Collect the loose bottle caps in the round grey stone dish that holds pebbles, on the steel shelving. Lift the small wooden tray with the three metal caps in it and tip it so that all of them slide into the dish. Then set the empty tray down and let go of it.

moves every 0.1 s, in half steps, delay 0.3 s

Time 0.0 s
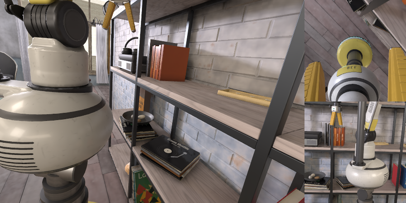C517 R458475450500600500599500490111e422397345

hold
R500504500
R500514500e500514500
R500530500e500532500
R500544500e500544500
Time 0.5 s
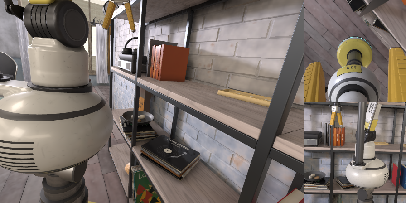C517 R458476450500600500599500490111e422397345

R500552500e501544502
R500554500e501544502
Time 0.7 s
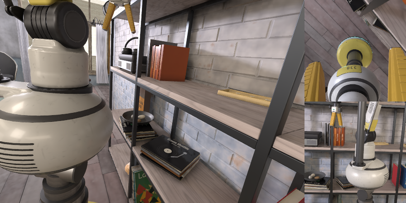C517 R458478450500600500599500490111e422398345

R500548500e500544500
R500542500e500542500
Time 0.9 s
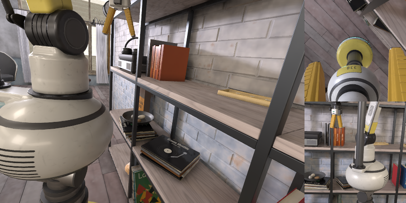C517 R458483450500600500599500490111e422402345

R500544500e500542500
R500542500e500542500
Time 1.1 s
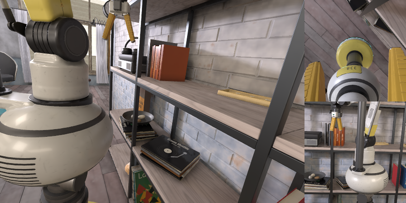C517 R458488450500600500599500490111e422407346

R500538500e500542500
R500542500e500544500
